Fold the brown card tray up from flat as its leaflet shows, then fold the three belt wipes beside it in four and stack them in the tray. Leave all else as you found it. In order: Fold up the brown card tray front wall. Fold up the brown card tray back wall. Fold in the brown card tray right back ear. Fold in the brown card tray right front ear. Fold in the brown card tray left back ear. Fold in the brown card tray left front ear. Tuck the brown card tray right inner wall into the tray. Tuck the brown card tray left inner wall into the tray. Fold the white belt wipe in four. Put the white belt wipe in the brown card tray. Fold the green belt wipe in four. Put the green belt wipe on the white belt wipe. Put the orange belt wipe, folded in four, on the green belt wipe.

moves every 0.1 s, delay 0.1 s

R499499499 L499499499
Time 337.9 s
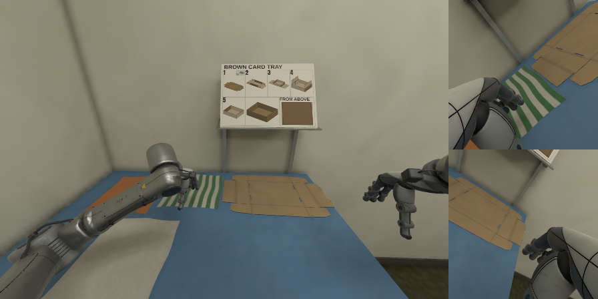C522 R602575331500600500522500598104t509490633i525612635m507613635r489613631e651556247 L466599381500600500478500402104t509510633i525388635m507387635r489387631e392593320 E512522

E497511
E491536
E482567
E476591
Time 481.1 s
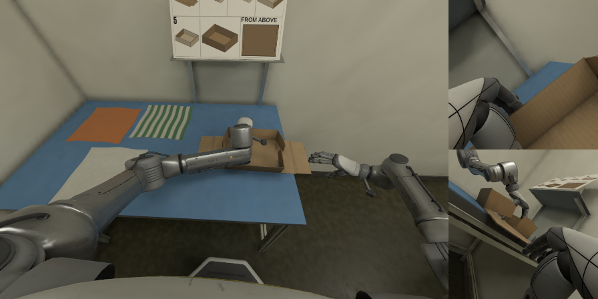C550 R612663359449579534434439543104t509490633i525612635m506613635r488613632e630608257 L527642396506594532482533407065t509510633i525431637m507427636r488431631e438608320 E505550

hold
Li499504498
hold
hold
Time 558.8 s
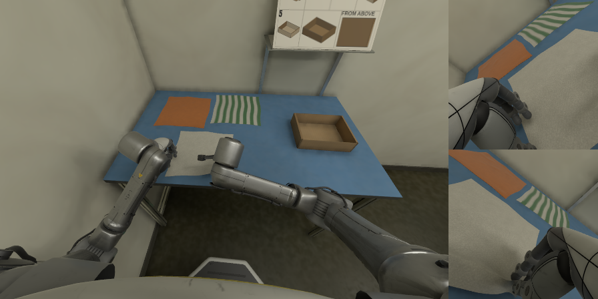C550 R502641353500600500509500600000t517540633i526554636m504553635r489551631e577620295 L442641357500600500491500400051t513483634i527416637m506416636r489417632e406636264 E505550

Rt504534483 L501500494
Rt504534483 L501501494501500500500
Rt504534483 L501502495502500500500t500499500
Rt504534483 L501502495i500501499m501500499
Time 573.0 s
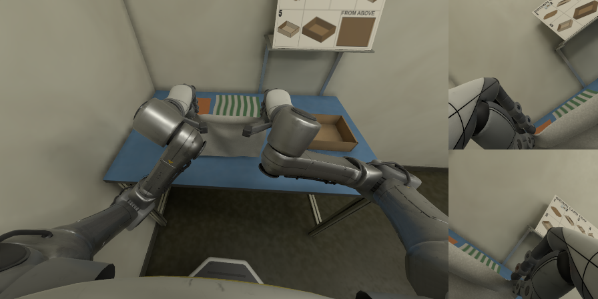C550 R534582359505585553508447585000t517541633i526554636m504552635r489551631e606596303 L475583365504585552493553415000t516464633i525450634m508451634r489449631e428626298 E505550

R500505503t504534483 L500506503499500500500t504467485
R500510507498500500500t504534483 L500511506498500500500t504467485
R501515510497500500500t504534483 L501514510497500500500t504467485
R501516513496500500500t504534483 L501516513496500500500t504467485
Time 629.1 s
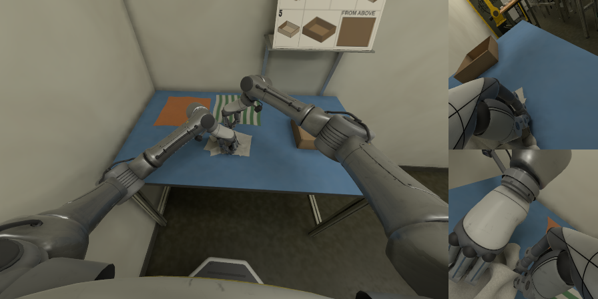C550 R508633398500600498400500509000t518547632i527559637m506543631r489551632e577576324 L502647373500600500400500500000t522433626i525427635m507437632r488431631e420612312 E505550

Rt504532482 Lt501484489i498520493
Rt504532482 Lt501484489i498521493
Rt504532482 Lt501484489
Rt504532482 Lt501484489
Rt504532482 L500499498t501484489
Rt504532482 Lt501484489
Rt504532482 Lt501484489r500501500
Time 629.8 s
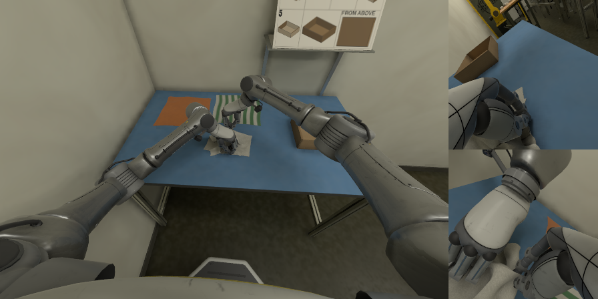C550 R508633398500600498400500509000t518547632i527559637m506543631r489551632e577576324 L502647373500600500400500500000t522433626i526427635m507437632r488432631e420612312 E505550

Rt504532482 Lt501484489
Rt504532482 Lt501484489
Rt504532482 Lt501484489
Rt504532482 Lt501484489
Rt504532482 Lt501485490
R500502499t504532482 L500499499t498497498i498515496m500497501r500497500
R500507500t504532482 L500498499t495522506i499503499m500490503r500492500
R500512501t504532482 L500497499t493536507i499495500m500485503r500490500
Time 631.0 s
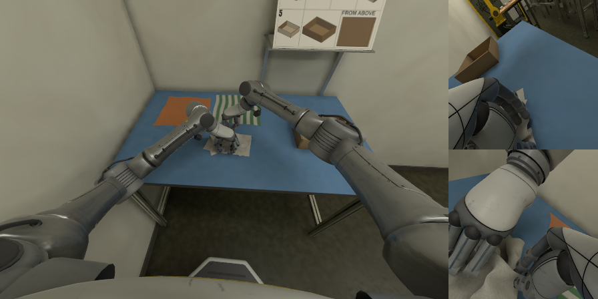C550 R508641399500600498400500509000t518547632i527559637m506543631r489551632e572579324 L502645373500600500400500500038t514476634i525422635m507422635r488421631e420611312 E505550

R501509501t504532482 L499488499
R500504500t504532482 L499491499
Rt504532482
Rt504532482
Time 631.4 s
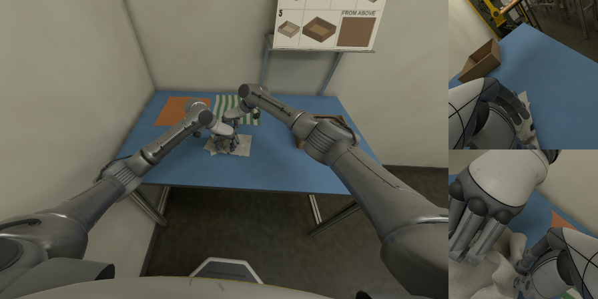C550 R508643400500600498400500509000t518547632i527560637m506543631r489551632e570579324 L501642373500600500400500500039t514477634i525422635m507422635r488421631e419610313 E505550

Rt504532482
R501499498t504532482
Rt504532482
Rt503527485i494478490m500500499r500502500 L500497500
Rt500508495i497494496m501510502r500508500 L499492500
Rt497484501i499512499m502524504r500519501 L496488500500496500500
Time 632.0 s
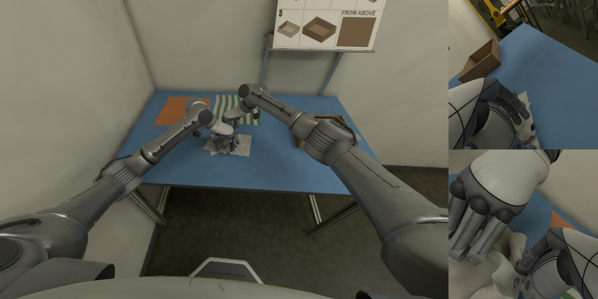C550 R508643400500600498400500509000t518548632i527560636m506545631r489554631e570579324 L501641373500600500400500500039t514477634i525422635m507422635r488421631e419610314 E505550

R500497498t495474503i499515499m501528505r500521500 L492487501500489500500
R500495498t495470503i498518499m501527504 L488488502500485500500
R500493498t498485501i499510500m499515501r500510499 L487489503500484500500
R501491498t500497500r500506500 L487490503500483500500e496507492
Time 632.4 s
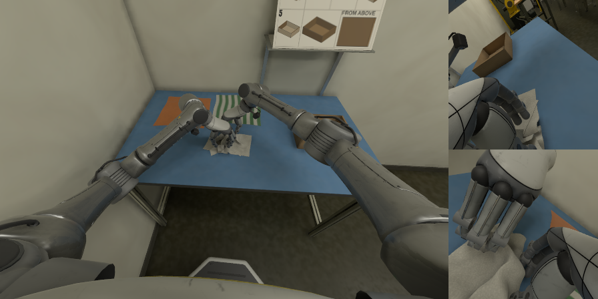C550 R508642400500600498400500509040t514521634i525579635m507576635r489576631e571579324 L497636375500600500402500481039t514477634i525422635m507422635r488421631e415611311 E505550

R502489498500501500500 L488490503500484500500
R504486498500504500500i500499500e509494500 L488491503500484500500
R506482497501506501500e517493500 L488490503500484500500
R510483497501509500500e522496497 L487490503500484500500
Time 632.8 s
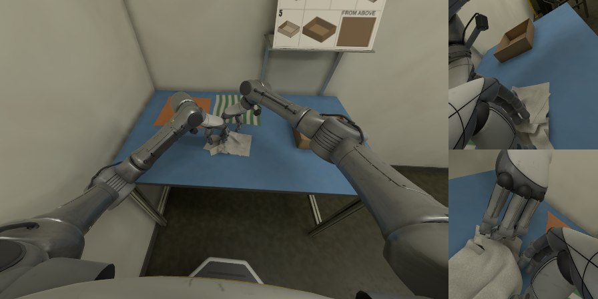C550 R510636400500600499401500514040t514522634i525579635m506579635r489579632e577577323 L491632377500600500410500457039t514477634i525422635m507422635r488421631e413614308 E505550

R514488496500513500500 L488490503500484501500
R516492496500516500500 L488492505500484501500
R517493495500516500500 L488495509501484500500
R516493494500516500500 L487497511501484500500
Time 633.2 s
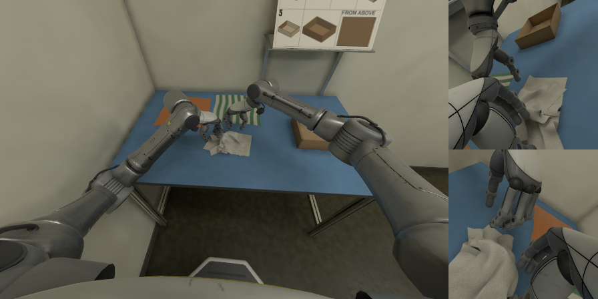C550 R516632398500600499406501535040t514522634i525579635m506579635r489579632e589577320 L485629380500600500423500436039t514477634i525422635m507422635r488421631e412615306 E505550

R516493495501516500500 L486498511500483500500
R516493495501515500500 L486498511500483501500
R516493495501515500500 L487498511500484501500
R513494495500514501500 L489497510501486501500
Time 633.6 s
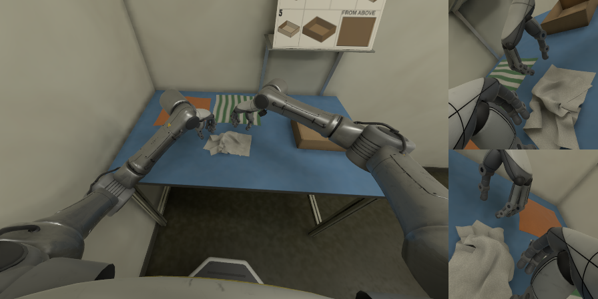C550 R523629397500600500417500556040t514522634i525578635m506579635r489579632e599578315 L479628385500600500441500419039t514477634i525422635m507422635r488421631e414616305 E505550

R510494497500510501500 L492498507501490500500
R506496498500506500500 L495498504500494500500
R502498498 L497499501
hold
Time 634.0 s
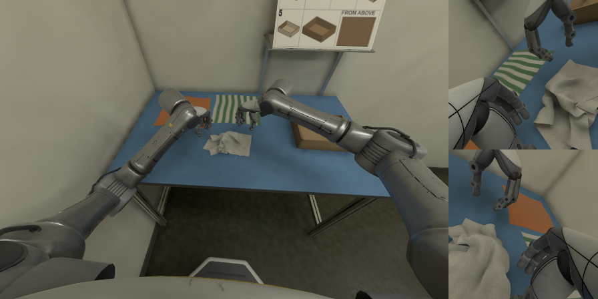C550 R525628396499600500424500564040t514522634i525578635m506579635r489579632e602579313 L477628388500600500450500414039t514477634i525422635m507422635r488421631e414617305 E505550

hold
hold
R498501495500504500500t501504500i500497500m500497500r500496500 L503501497t501496500i500503500m500503500r500503500
R496503490500508500500t501505500i500495500m500495500r500495500 L506503494501499500500i500501500m500501500r500505500
R495505484501511500500t500502500i500499500m500499500 L510505490t501484497i499508499m500504499
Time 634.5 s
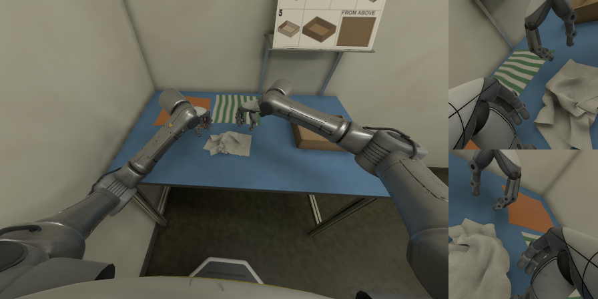C550 R525629395499600500426500567036t514524634i525577635m506577635r489577632e603581312 L477629387500600500450500414035t514475634i525423635m507423635r488423631e415618304 E505550

R494507480501514500500t501510498i500495499m500498499 L512507488t500499500i500502500m500502500r500501500
R493507479500516500500t500501500i500499500m500499500 L512508488t500496499i500503499r500501500
R492507479500516500500t500505499i500497500m500498500 L512508488t500488496i500508498m500505499
R492508479501516500500t500510498i499494499m500496500 L512508488501499500500t499503501i500499501m500499501
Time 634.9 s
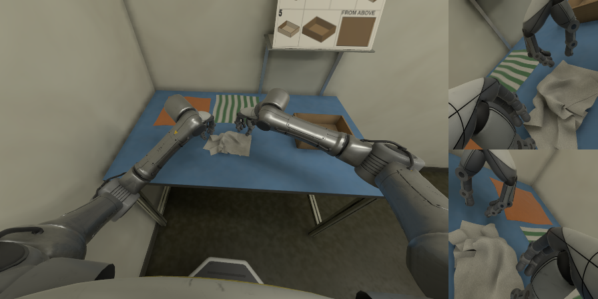C550 R522631387499600500442499582027t515530634i525573635m506575635r489574632e604589308 L482632383500600501450501413025t516468633i524428634m507426635r488426631e417621302 E505550

R492508479501516500500t500498500i500501500m500499500e494518492 L512509488m500500501
R492507479500516500500t499494501 L512509488
R493508481500514500500 L511510490t499504501
R495514486500510499500 L507514493500500499500
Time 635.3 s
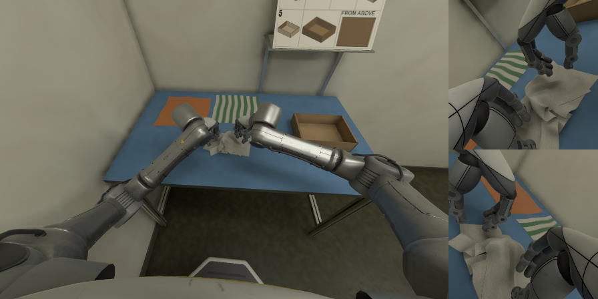C550 R519635379499600502463498593028t515529634i525573635m506573635r489574632e601598304 L487636378500600502451501413029t515471634i524426636m507426636r489426631e420624298 E505550

R497519492500506499500 L503516496t500501500
R498518496 L501514498
R499512498 L500509499
R500506498500500500500
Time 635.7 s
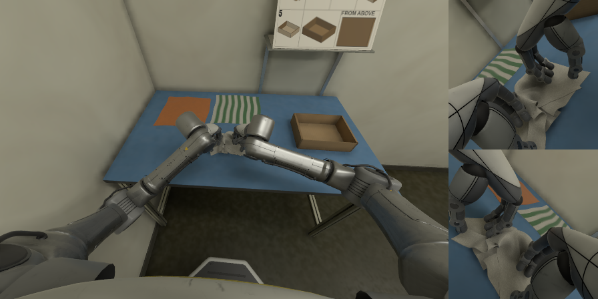C550 R518642376499600502471498596030t515528634i525574635m506573635r489574632e599603301 L489643377501600501451502413030t515472634i524426636m507426636r489426631e421627295 E505550

hold
L500499499
hold
hold
hold
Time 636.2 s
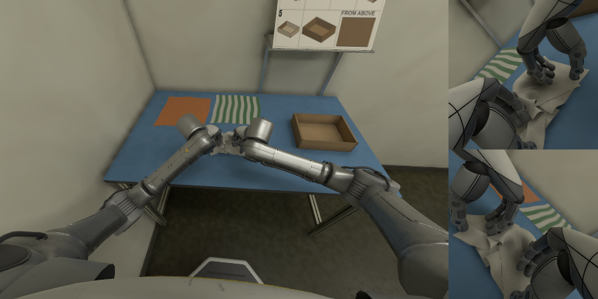C550 R518643376499600502471498596030t515528634i525574635m506573635r489574632e599603301 L489643377501600501451502413030t515472634i524426636m507426636r489426631e420627295 E505550

R500499500
hold
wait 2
R499502500 L500503499
R498505500 L500506499
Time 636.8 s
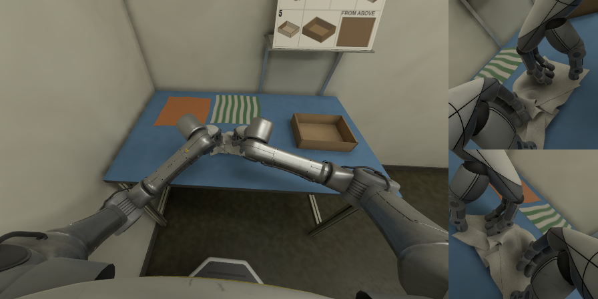C550 R518644376499600502471498596030t515528634i525574635m506573635r489574632e599603301 L489644377501600501451502413030t515472634i524426636m507426636r489426631e420627295 E505550

R499506499 L500507499
R500506499 L500506499
R500505499 L500505498
R500504499 L500504499
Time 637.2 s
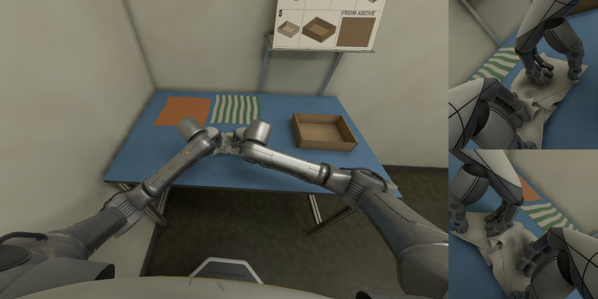C550 R517647376499600502471498596030t515528634i525574635m506573635r489574632e598605301 L489647377501600501451502413030t515472634i524426636m507426636r489426631e420628294 E505550

R500502499 L500503499
R500501499 Li501500500
hold
Lm500499500
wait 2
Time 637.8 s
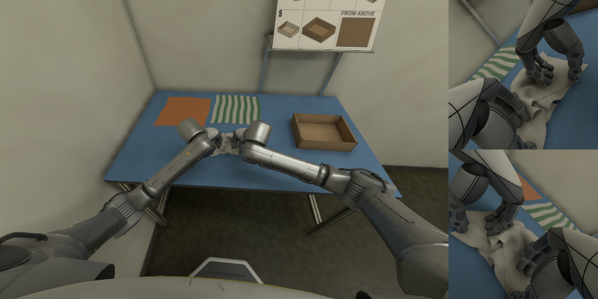C550 R517647377500600501471498596029t515528634i525574635m506573635r489574632e598605301 L489647377501600502451502413030t515472634i525427636m507426635r489426631e420628294 E505550

Rt500503500i500498500m500497500r500496500 Lt501496500i500504500m500504500r500503500
R501501498t501504500i500496500m500496500r500495500 L500502498t501495500i500505500m500505500r500505500
R501501497m500496500r500494500 L499502497t501495500i500506500m500505500r500505500
Rt501504500i500496500m500496500r500494500 L499503496t501496500i500507500m500505500r500505500
R500501498t501504500i500496500m500496500r500494500 L499503496t501496500i500502499m500505500r500505500
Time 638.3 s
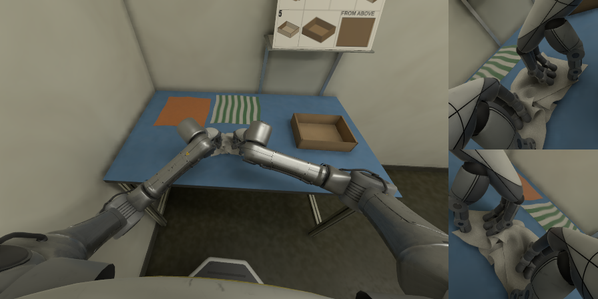C550 R517647376499600501471498596022t515531634i525570635m506569635r489567632e598605300 L489647377501600502452503413021t516467634i525429637m507432635r489432631e420628293 E505550

R500501497i500496500m500496500r500494500 L498503496t501496500m500505500r500505500
R501501497t501504500i500496500m500495500r500494500 L498503496t501496500m500506500r500505500
R501501497t501504500i500496500m500495500r500494500 Lt501496500m500506500r500505500
Rt501504500i500496500m500495500r500494500 L498503497t501496500m500501499r500505500
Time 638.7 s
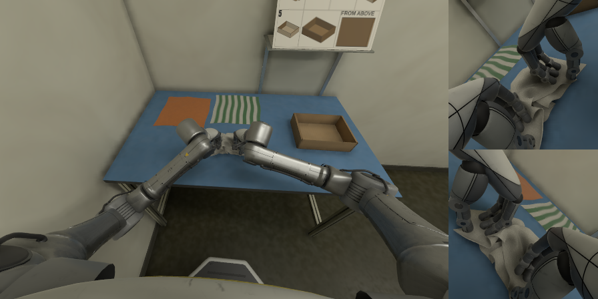C550 R518647375499600501471498596013t516534634i525565635m506563635r489560632e598605300 L488647376501600502451503413013t516462634i525430635m507437636r489439631e420628293 E505550

R500501498t501504500i500495500m500495500r500494500 L498503496t501496500r500505500
R500501497t501505500i500495500m500495500r500494500 L498503496t501496500r500505500
Rt501505500i500495500m500495500 L498502497t501496500i499500500r500505500
Rt501506500i500495500m500495500 Lt501496500m500501500r500505500
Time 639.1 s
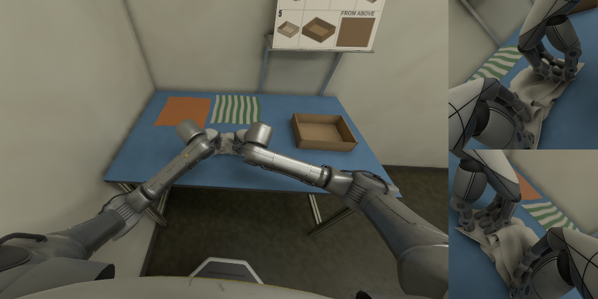C550 R518647375499600502471498596004t516537635i525559636m506557636r489552632e599605300 L488647375501600502451502413011t517458635i525428635m507435635r489445631e419628292 E505550

Rt501506500i500495500m500494500 Lt501495500i500501500r500504500
Rt501507499i500494499 Lt501495500i500501500
Rt501505499i500498499m500498499 Lt501494500
Rt502520493i498491496m500494496 Lt501490497i500505499m499504499r500489500
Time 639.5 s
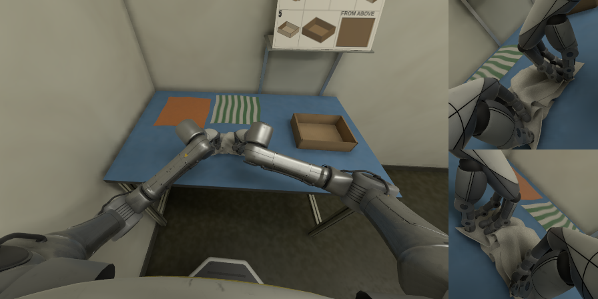C550 R518647375499600502471498596000t516538636i525554635m507554636r489552632e599605300 L488647375501600502451502413009t517456636i525428636m507434636r489449632e419628292 E505550

Rt504534485i496484493m499490494 Lt503476490i499514496m499509497r500490500
R500502499t506541478i495480490m499487493 Lt504466481i498522493m499513495
Rt505536480m499490495 Lt503470482i498519493m500511495
R500501499t505535481i498478489 Lt503475484i497519493m500507497
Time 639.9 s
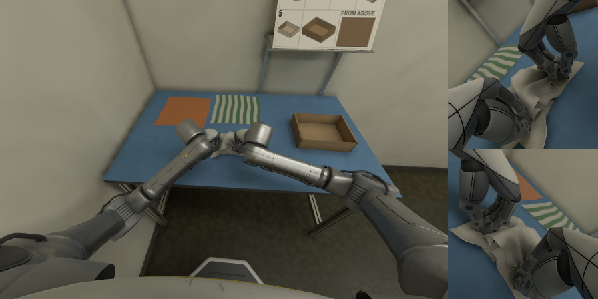C550 R518647375499600502471498596000t518547633i524554636m504545631r489551632e599605299 L488647375501600502451502413000t521440630i526432635m506446632r489439632e419628292 E505550

Rt504534481m501497498 Lt497514505i499499501m501494504r500501500
Rt504533481r500501500 Lt498511505i499502500m500496504r500504500
Rt504533481 Li500504500m500499503r500505500
Rt504533481 Li500504500m500502501r500506500
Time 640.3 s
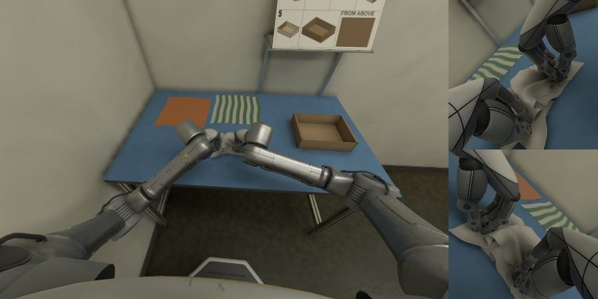C550 R518647375499600502471498596000t518549633i525555636m505544631r489551631e599606299 L488647375501600502451502413000t519447633i525433635m506445634r489442632e419628292 E505550

Rt504532481 Li500504500m500503501r500506500
Rt504533481 Lt499507502i500509500m500495501r500497500
R499500499t504532481 L500501498t498513501i500506500m500491501r500492500
R499498499t504532481 L500500498t497516501i499502499r500489500
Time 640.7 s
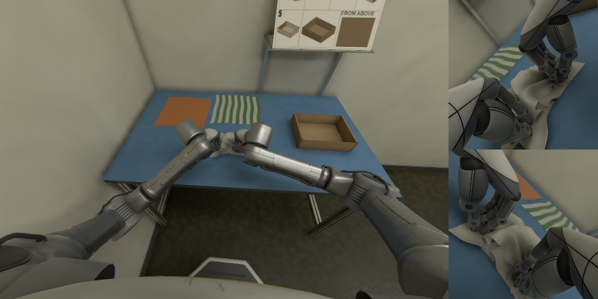C550 R518647375499600502471498596000t518549633i525555636m505544631r489551631e599605299 L488647375501600502451502413000t518452634i526438636m506443635r489442632e419628292 E505550

R499496499t504532481 L499498498t497516500i499495499m500488501r500488500
R500493499t504532482 L499495498t498513500i499489499m500488500r500489500
R502491498t504532482 L499492498t498512500i500486500m500487500r500490500
R503489498t504532482 L498490498t498511500i500488500m500488500r500489500
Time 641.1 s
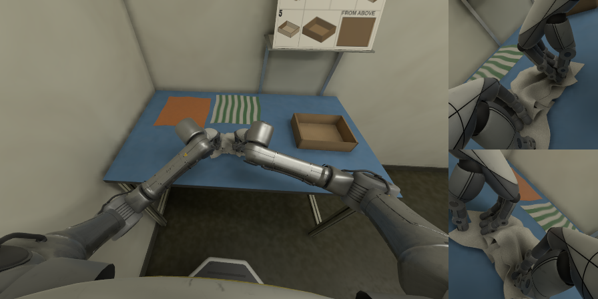C550 R518645374499600502471498596000t519550632i526556636m505544631r489551631e600605299 L488645374501600501451502413027t515471635i524428635m506428636r488428632e419628292 E505550

R503488498t504531482 L497489498t498511499i500489500m500489500r500489500
R503488497t504531482 L496488498r500491500
R504489497t502520490i496484492m501503501r500504500e506492503 L496490497m500496500
R505489498t502520490 L496492496
